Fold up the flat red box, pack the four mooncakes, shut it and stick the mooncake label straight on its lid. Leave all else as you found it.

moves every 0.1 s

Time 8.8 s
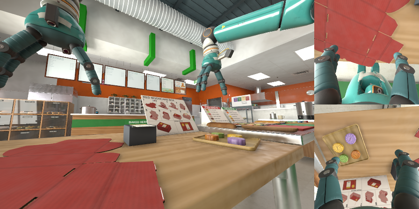C493 R554474353501600500411501454126t500425646i512574647m488574647e600437298 L445486300500600500589500546126t500575645i512426647m488426647e390441252 E473493

hold
R500497500 L500497500
R500491499e498486494 L500491500e499502503
R500484499501500500500e497473490 L500484499501500500500e499499505
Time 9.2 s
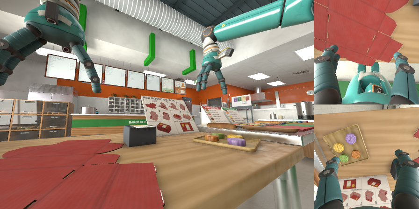C493 R554473352500600501411501454126t500425646i512574647m488574647e600437297 L445485299500600500589500546126t500575645i512426647m488426647e390443252 E473493

R500477499e495464488 L500478499e501492503
R501473499e493462488 L500473499e503487502
R501472500501500501500e492462488 L501472499500500501500e504484501
R501475500e493465489 L501475500e504482499
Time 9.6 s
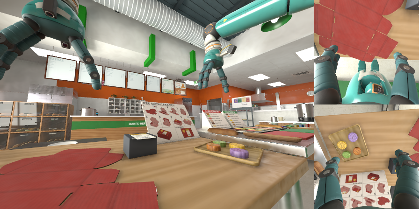C493 R555471351500600502411501454126t500425646i512574647m488574647e598431291 L446484298499600501589500546126t500575645i512426647m488426647e391448252 E473493

R501478499e493467490 L500478500e504482497
R501479499e493468491 L500479500501500500500e503481496
R500479500e493468491 L500479499e504481494
R500480500e492468491 L500480499e505480494
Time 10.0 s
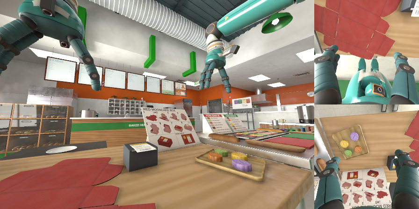C493 R556473349500600502411501454126t500425646i512574647m488574647e595427285 L447485296499600502589500546126t500575645i512426647m488426647e394450249 E473493

R500480499501500500500e491467490 L500480500e506480493
R500480500e489467490 L500481500e507480492
R500481501500500500500e485467491 L500482500e508481492
R499487502499500500500e483471494 L500487501499500500500e509484491
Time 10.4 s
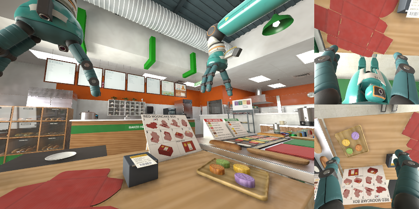C493 R556476348500600502411501454126t500425646i512574647m488574647e590425280 L447489295499600502589500546126t500575645i512426647m488426647e397454244 E473493

R499496503499500499500e486481499 L499495502498500499500e509490492
R499503504498500499500e492493504 L499503503e504500497
R499505503 L499506502
R500503501
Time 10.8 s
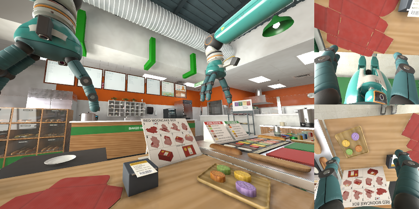C493 R556483349501600499411501454126t500425646i512574647m488574647e585426281 L447496296500600500589500546126t500575645i512426647m488426647e400458242 E473493

hold
hold
L500498499500500500500 E500535
hold
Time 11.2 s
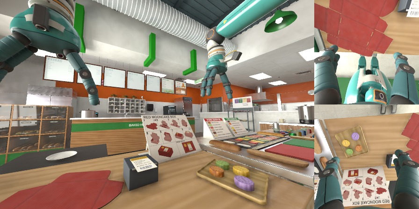C496 R556481348501600500411500454126t500425646i512574647m488574647e586425280 L447493295500600500589500546126t500575645i512426647m488426647e400457242 E473497

hold
hold
hold
hold
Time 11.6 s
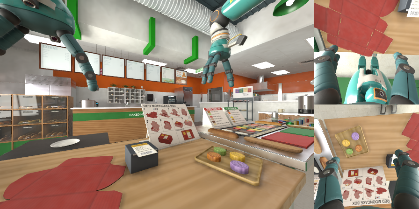C500 R556479348501600500411500454126t500425646i512574647m488574647e586423280 L447492295500600500589500546126t500575645i512426647m488426647e400455241 E473500

E502502
E519515
E547538
E577562
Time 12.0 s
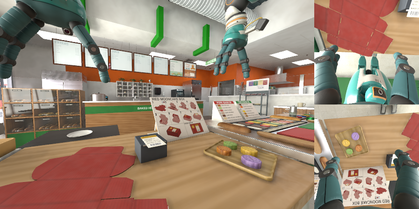C505 R569477339501600500407500464126t500425646i512574647m488574647e591421269 L455490299500600500593500536126t500575645i512426647m488426647e402453251 E479505

E592574
E586569
E560549
hold
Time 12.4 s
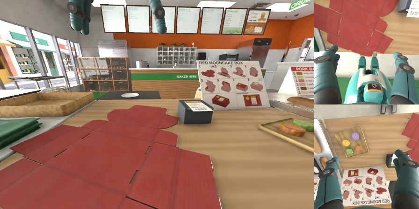C520 R602471308500600500400500497126t500425646i512574647m488574647e600415234 L481483308500600500600500503126t500575645i512426647m488426647e415446280 E499521

hold
hold
hold
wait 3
E500514
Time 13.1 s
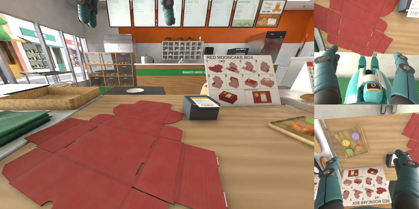C522 R605470305500600500400500500126t500425646i512574647m488574647e600414231 L483483308500600500600500500126t500575645i512426647m488426647e417446282 E500522

E500539
E500567
E500580
E500571
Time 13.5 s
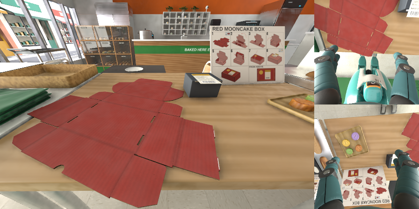C535 R604465306500600500400500500126t500425646i512574647m488574647e600409232 L483477309500600500600500500126t500575645i512426647m488426647e417440283 E500535

E500545
hold
hold
hold
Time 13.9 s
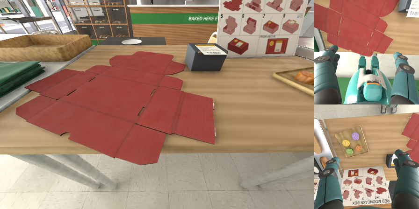C544 R604461308500600500400500500126t500425646i512574647m488574647e600405233 L483474310500600500600500500126t500575645i512426647m488426647e417437284 E500544

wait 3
B499501500
B493506500
B482513500
B472521501
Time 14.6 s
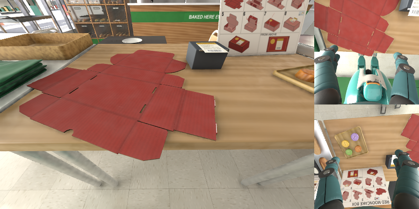C544 R605462308500600499400500500126t500425646i512574647m488574647e599405232 L483474310499600500600501500126t500575645i512426647m488426647e416437283 E500544

B464527501
B461531501
B461531500
B465527500
